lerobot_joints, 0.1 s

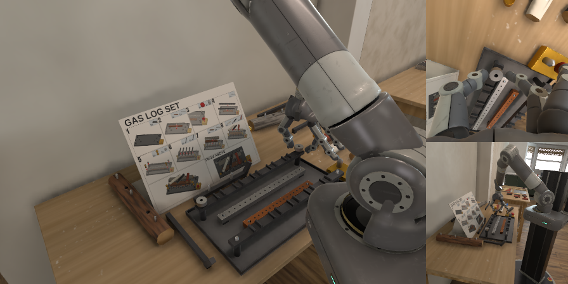R joints 42 45 -61 119 37 59 65, 49 -462 90, 0 1 -100, -82 57 1, 36, tips 0 -31 176, 30 123 158, 0 29 178, -30 120 161. Torso joints 755. Base. Camera 347 351 644, -1 -84 -54, -100 5 -6
{"j1.pos": 42.1, "j2.pos": 44.8, "j3.pos": -60.7, "j4.pos": 118.8, "j5.pos": 36.9, "j6.pos": 58.6, "j7.pos": 65.2, "grip.pos": 24, "thumb_x.pos": 0.0, "thumb_y.pos": -31.0, "thumb_z.pos": 175.8, "index_x.pos": 30.3, "index_y.pos": 123.4, "index_z.pos": 157.9, "middle_x.pos": 0.0, "middle_y.pos": 28.8, "middle_z.pos": 178.2, "ring_x.pos": -30.3, "ring_y.pos": 120.3, "ring_z.pos": 160.9, "t1.pos": 755.3, "forward.pos": 0.0, "left.pos": 0.0, "turn_left.pos": 0.0}

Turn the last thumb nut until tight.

{"j1.pos": 46.3, "j2.pos": 40.2, "j3.pos": -54.5, "j4.pos": 118.8, "j5.pos": 32.0, "j6.pos": 53.6, "j7.pos": 44.9, "grip.pos": 24, "thumb_x.pos": 0.0, "thumb_y.pos": -30.3, "thumb_z.pos": 175.7, "index_x.pos": 30.3, "index_y.pos": 123.8, "index_z.pos": 157.5, "middle_x.pos": 0.0, "middle_y.pos": 28.9, "middle_z.pos": 178.1, "ring_x.pos": -30.3, "ring_y.pos": 125.2, "ring_z.pos": 156.3, "t1.pos": 755.3, "forward.pos": -0.1, "left.pos": 0.0, "turn_left.pos": 0.0}
